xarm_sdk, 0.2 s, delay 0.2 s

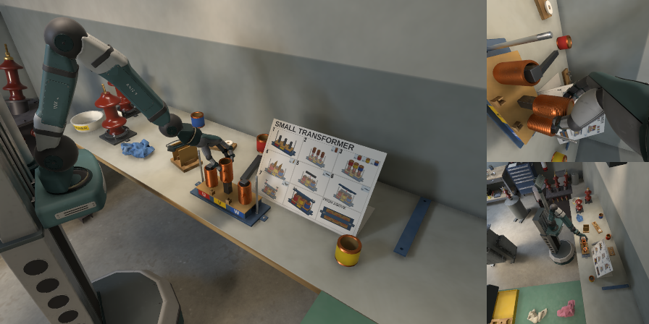R 547 -123 174, 27 -55 -79, 89 45 -1, 43, tips 17 17 124, 21 74 125, 4 75 125. Base. Camera 182 -974 814, 38 73 -57, 87 -48 -4
arm.set_servo_cartesian([547.1, -123.3, 173.8, -179.5, 37.6, 117.2])
arm.set_gripper_position(376)
arm.move_thumb(16.5, 16.8, 124.3)
arm.move_index(21.3, 73.9, 125.4)
arm.move_middle(4.4, 74.7, 125.2)
base.move(0.0, 0.0, 0.0)

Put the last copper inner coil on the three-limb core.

arm.set_servo_cartesian([547.0, -122.6, 125.7, -179.5, 37.6, 117.3])
arm.set_gripper_position(248)
arm.move_thumb(16.5, 30.8, 122.2)
arm.move_index(20.3, 65.9, 124.4)
arm.move_middle(3.8, 68.8, 124.3)
base.move(0.2, 0.0, 0.0)
